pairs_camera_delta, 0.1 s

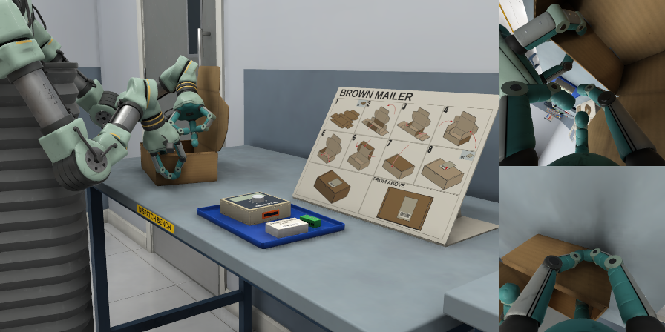R -199 19 1374, 28 82 49, -96 21 19, 4, tips 0 -2 146, 5 6 146, -18 11 142. L -148 -66 1383, 18 88 -44, 4 44 90, 10, tips 0 0 147, 17 -9 108, -17 -10 109. Base. Camera 1125, 0 -98 -20

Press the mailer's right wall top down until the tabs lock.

R: position x=-1 y=+3 z=+2 rotation rx=+0.2 ry=-0.1 rz=+0.3 grip=+16 thumb thumb_x=+0 thumb_y=+23 thumb_z=-16 index index_x=-29 index_y=-20 index_z=-26 middle middle_x=+13 middle_y=-8 middle_z=-7 | L: position x=+0 y=+1 z=+1 grip=+1 thumb thumb_x=+0 thumb_y=+0 thumb_z=+0 index index_x=+0 index_y=+0 index_z=+0 middle middle_x=+0 middle_y=+0 middle_z=+0 | base forward=+0 left=+0 turn_left=+0.0
